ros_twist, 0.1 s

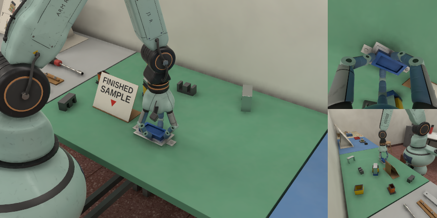R 328 -68 26, -1 2 -100, -14 99 2, 42, tips 0 -26 145, 26 16 147, -26 16 147. Base. Camera -324 -771 757, 57 60 -56, 71 -70 -2

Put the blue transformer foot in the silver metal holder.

twist: {linear: {x: 0.000, y: 0.000, z: 0.000}, angular: {x: 0.00, y: 0.00, z: 0.00}}
gripper: {position: 0.049}
thumb: {thumb_x: 0.000, thumb_y: -0.024, thumb_z: 0.002}
index: {index_x: 0.020, index_y: 0.012, index_z: 0.002}
middle: {middle_x: -0.020, middle_y: 0.012, middle_z: 0.002}
cmd_vel: {linear: {x: 0.000, y: 0.000}, angular: {z: 0.00}}
